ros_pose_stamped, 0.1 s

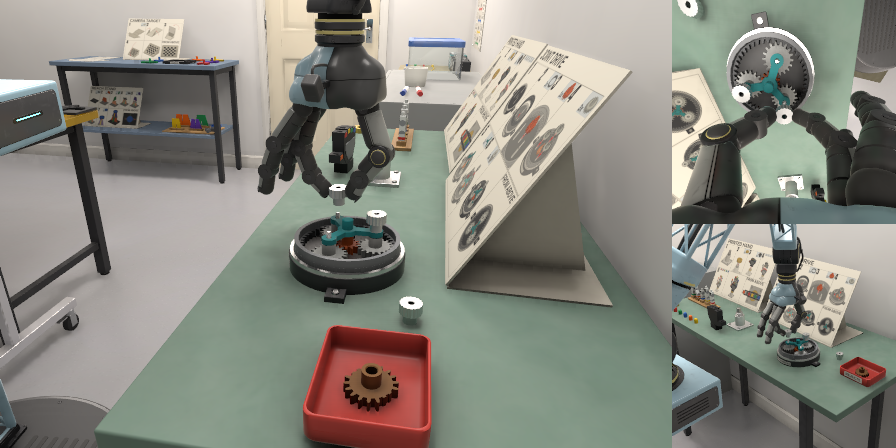R 635 80 104, 0 1 -100, -95 30 0, 18, tips 0 -22 175, 30 95 176, 0 20 177, -30 95 176. Camera 681 -533 313, -7 91 -40, 100 8 1
pose: {position: {x: 0.6349, y: 0.0800, z: 0.1037}, orientation: {x: -0.593, y: 0.805, z: 0.002, w: 0.004}}
gripper: {position: 0.0184}
thumb: {thumb_x: 0.0000, thumb_y: -0.0217, thumb_z: 0.1748}
index: {index_x: 0.0303, index_y: 0.0946, index_z: 0.1757}
middle: {middle_x: 0.0000, middle_y: 0.0199, middle_z: 0.1773}
ring: {ring_x: -0.0303, ring_y: 0.0949, ring_z: 0.1761}

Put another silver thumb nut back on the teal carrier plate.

pose: {position: {x: 0.6344, y: 0.0788, z: 0.0980}, orientation: {x: -0.593, y: 0.805, z: 0.007, w: -0.017}}
gripper: {position: 0.0033}
thumb: {thumb_x: 0.0000, thumb_y: -0.0001, thumb_z: 0.1658}
index: {index_x: 0.0303, index_y: 0.0944, index_z: 0.1758}
middle: {middle_x: 0.0000, middle_y: -0.0136, middle_z: 0.1609}
ring: {ring_x: -0.0303, ring_y: 0.0958, ring_z: 0.1760}
